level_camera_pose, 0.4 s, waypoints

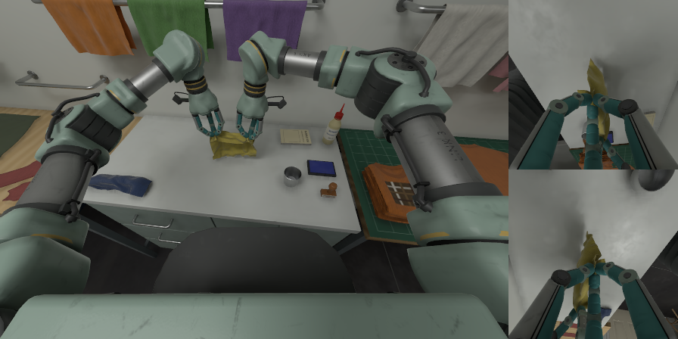R -15 387 459, -10 99 1, -36 -3 -93, 1, tips 0 -6 147, 8 6 147, -8 7 147. L -142 387 473, 12 99 -2, -24 5 97, 2, tips 0 7 147, 7 -6 147, -8 -6 147. Base. Head 0 52. Camera 972, 0 79 62, 100 0 0
R496597365490599501464497407001t500500500i500500500m500500500 L464597368512599498476505597002t500500500i500500500m500500500 B500500500 E500500

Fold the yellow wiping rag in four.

R497590369490599501464498407012t500519489i478486484m520487486 L465590372512599498476504597010t500483490i481513486m521513485
